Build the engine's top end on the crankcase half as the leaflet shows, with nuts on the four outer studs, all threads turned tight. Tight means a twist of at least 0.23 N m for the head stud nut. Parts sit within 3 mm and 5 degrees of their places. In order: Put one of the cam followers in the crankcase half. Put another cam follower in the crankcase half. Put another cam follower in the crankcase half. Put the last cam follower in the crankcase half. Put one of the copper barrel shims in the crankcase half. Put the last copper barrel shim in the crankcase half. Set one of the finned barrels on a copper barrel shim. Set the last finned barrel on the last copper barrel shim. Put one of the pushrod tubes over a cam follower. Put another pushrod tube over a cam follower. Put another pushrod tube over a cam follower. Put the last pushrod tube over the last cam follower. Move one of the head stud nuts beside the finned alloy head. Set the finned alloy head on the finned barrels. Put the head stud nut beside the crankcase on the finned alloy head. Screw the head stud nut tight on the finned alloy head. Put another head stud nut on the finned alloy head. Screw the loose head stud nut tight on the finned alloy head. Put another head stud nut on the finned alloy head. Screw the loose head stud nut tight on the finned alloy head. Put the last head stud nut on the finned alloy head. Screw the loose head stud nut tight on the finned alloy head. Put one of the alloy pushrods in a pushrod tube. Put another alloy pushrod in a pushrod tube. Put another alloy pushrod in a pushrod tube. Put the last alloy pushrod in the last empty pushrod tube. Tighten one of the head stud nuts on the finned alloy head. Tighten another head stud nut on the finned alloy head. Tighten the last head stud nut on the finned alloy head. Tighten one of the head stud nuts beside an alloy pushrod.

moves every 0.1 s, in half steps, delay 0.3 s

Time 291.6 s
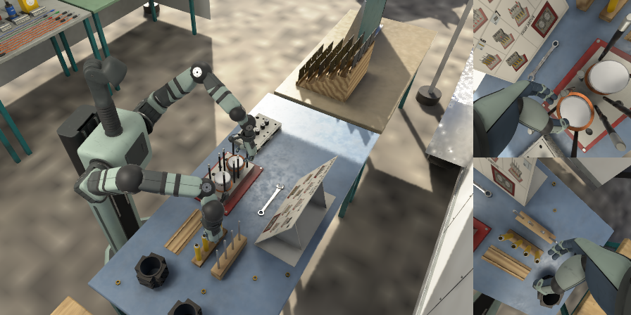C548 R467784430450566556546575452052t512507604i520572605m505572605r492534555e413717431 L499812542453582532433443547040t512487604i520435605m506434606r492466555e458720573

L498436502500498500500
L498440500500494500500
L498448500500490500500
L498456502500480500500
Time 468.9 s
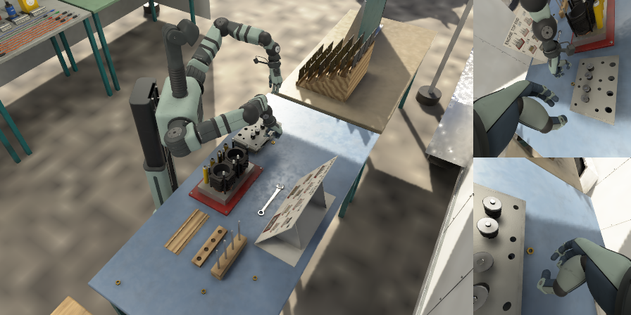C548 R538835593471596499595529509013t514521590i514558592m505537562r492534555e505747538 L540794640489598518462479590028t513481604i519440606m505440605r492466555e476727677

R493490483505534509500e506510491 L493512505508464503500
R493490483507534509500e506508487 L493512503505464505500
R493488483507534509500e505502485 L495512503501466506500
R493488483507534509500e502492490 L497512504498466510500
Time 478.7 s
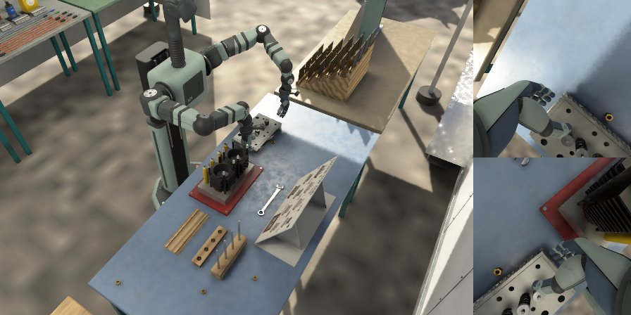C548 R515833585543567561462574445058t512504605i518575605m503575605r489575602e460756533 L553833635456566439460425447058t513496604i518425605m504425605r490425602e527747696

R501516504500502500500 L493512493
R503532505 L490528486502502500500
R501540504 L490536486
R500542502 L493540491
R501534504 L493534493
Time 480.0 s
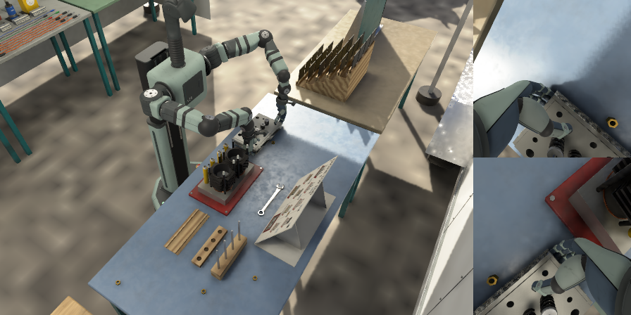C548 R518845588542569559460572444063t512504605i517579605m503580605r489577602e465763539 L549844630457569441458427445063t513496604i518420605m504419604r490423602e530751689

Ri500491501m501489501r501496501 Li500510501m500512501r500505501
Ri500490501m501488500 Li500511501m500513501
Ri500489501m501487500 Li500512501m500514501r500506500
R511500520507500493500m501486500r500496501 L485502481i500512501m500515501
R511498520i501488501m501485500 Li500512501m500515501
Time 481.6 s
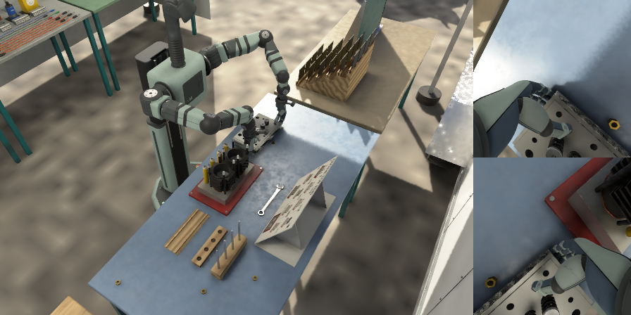C548 R518845588541571557459570442061t512504605i518577605m503579605r489575602e466762541 L549844630458571443457429444061t513496604i518423605m504421605r489425602e531750688

R517488529i500484500m501477497r501497500 L478492472i499517500
R517482529i500483500 L478486472m500524497r501505500
R517476529m501476497 L478480472i499518500m500525497
R515472529m501475496 L478476474i500519500m500526496
R512468528i500481499m501473495 L478472474i500520500m500528496
R512468528i500480499r500495500 L480472472i500521500m500529495
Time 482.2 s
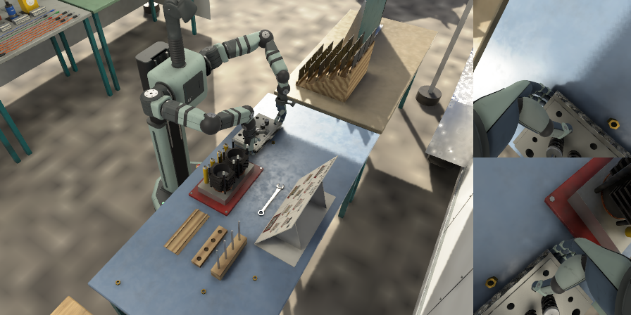C548 R518844588541571557458570442062t512504605i518578605m503579606r490576602e466762541 L549844630458571443458429444062t513496604i517422605m503420606r489424602e530750689

R514468527m500472495 L480472472
R514470527i500480499m500471494 L482474473i500522499m500530494r500507499
R514476527i500479499 L482480473i500522499m500530493
Rm500470493r500495501 Li500522499m500531493
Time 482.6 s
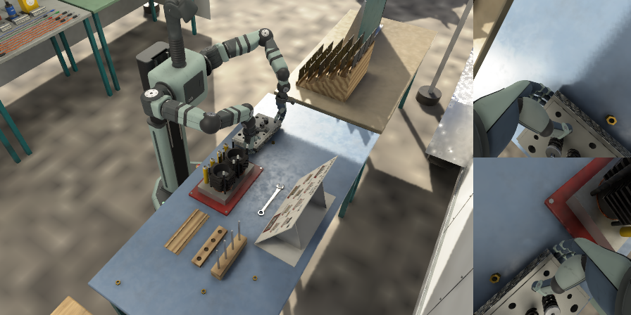C548 R518841588542571557459571442061t512504605i518577605m504579606r490576602e465759540 L549840631458570443458429444062t513496604i517422605m503420606r490424602e529748690

Li500522499m501531493
R516486527i500479499m500470493 Lm501531492r500504500
Rm500469493 L483490471
R525486520i500479498m500469492 L490488462i500522498m501531492r500503501
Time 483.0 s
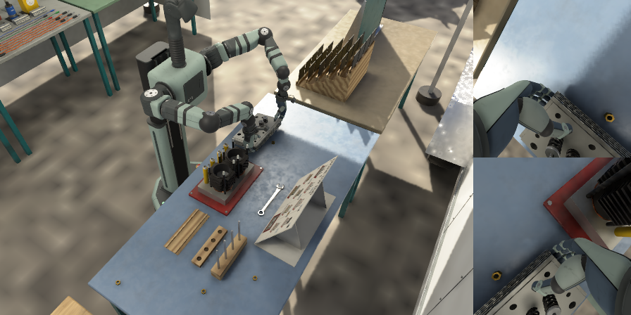C548 R518839588541571557459571442060t512504605i518576605m504578605r490575603e465758540 L549839631457570443458429444060t513496604i517424605m503422606r490427602e529748691

R536486512i500479498r500496500 L502488454m501531492
R543486509m500469492 L509490449i501522498r500502501
R543486511 L509490449
R543486511 L509488449r500501500
R540484513512500490500r500498499 L506488450
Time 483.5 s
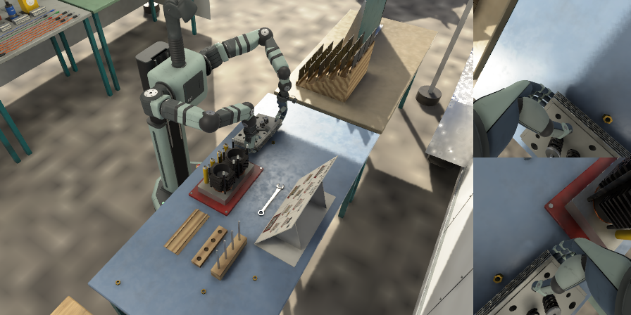C548 R521839585541571557459570442059t512504605i518574605m504577605r490574603e465758540 L552839629457570443458429443059t513496604i517426605m503424605r489427602e531747687

R540484513i500480499 L506488450489504504500r500500499
R540486513 L507488448r500499500
R542486513 L509488447
R542486513i500481499r500499500 L509488449i500520498
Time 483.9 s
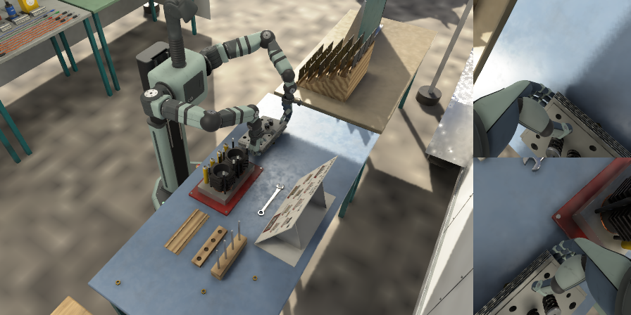C548 R526839581542570557458571443058t512504605i518574605m504576605r490574602e466758542 L558839625457570443458429443058t513496604i518426605m503424605r490427602e532747680

R540484513510498491500m499470493 L507488448r500499500
R540486513r500499501 L507488448
R538486514r500500501 L504488450
R534486516 L502488452
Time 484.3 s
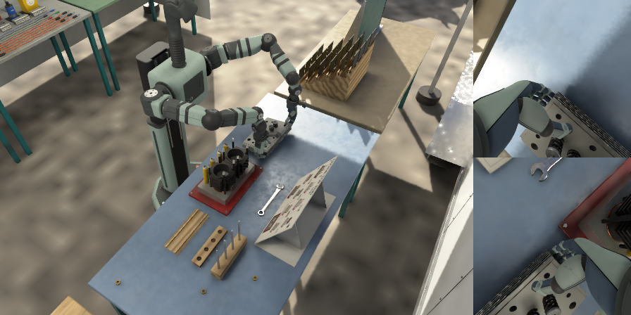C548 R532839577542570557458571443058t512504605i518574605m504576605r490574602e468758545 L564839620457570443459429444058t513496604i518426605m503424605r489426602e533748673

R527486523 L493488456
Lm502530492
Li500519499
hold
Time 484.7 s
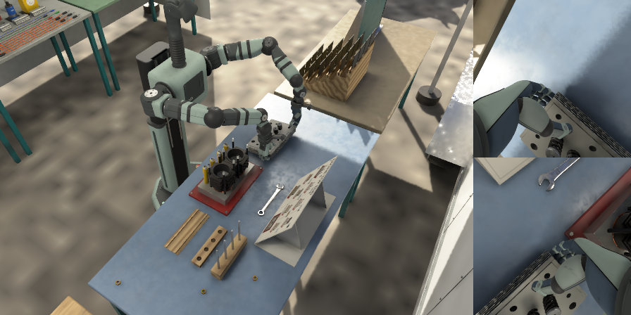C548 R537839573542570557458571444058t512504605i517574605m502576605r489574602e469759548 L569839617457570443458429444058t513496604i518426605m503424605r489425602e534749668

hold
R515492533m501470493 L483492467
R516498535r500500499 L483498469i499518498
R514500535 L483502469m499529492
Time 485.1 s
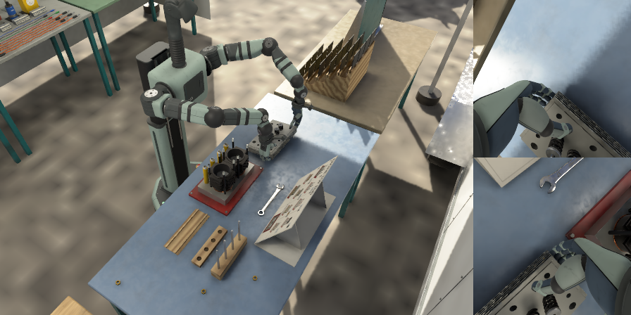C548 R537839573542570557458571443058t512504605i517574605m502576605r489574602e469759548 L569839617457570443459429443058t513496604i519426605m505424605r489425602e534749668

R512500535510498491500 L483502471
R508498528i500481499 L486498477i499517499
R503496521r500501501 L490494484m500527494
R498494514i500485499 L494492489i499514499
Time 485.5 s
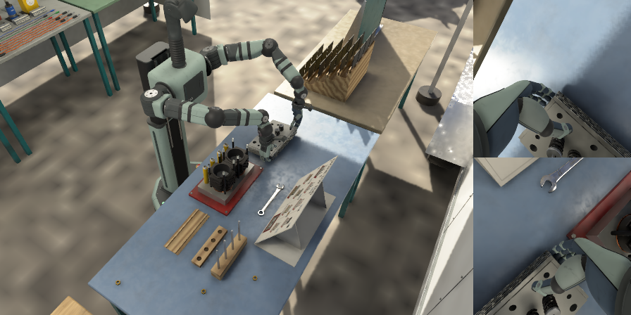C548 R538841572543571557458571443058t512504605i518574605m502575605r489574602e470760549 L569841616457570443458429444056t513496604i518428605m504426604r489425602e534750667

R494492509m501476494 L497490493i499511499m501522495
R493490505i500491499m501480495 L500490500i499507499m502519495
R492492501i500496499m501484496 L501492504i500502500m501514496
R496494501i500501499m501489497 L500494502i500497501m501510498
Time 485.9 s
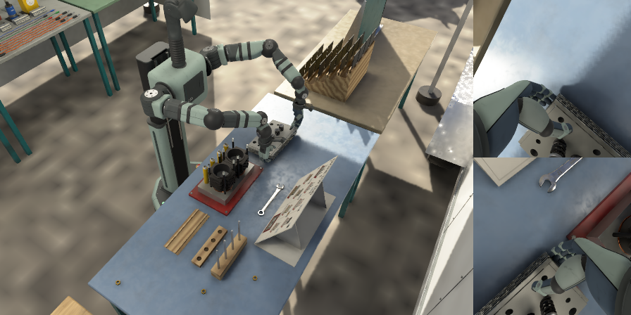C548 R536842571543569558459572444049t512504605i518566606m503567604r489575602e468760545 L570841618456569442458427445049t513496604i517435605m502434604r489425602e534751668

Ri500507500m501495498 Li501489501m500503499
R499496506i500512501m501500500 Li501488500m500499500
Ri500511501m500502501 Lm500496501
Ri500508500m499504501 Li500495500m500493502
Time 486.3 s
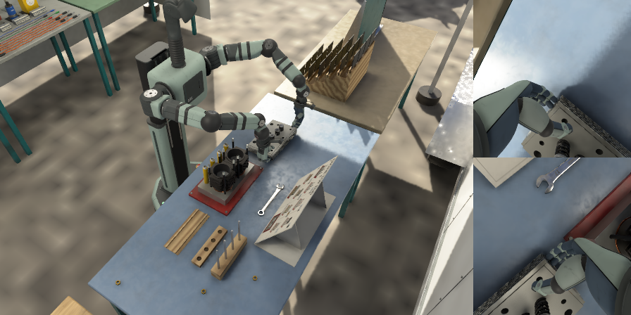C548 R535841570544567559461574445042t513504605i518561605m504557602r489575603e467760543 L572841619455567441459426447043t513496604i517437606m504444602r489425602e534751668

Rm499506502 Lm500492502
Rm499508502 Li500499500m500489503
Rm499509502 Lm499488502
Rm500509501
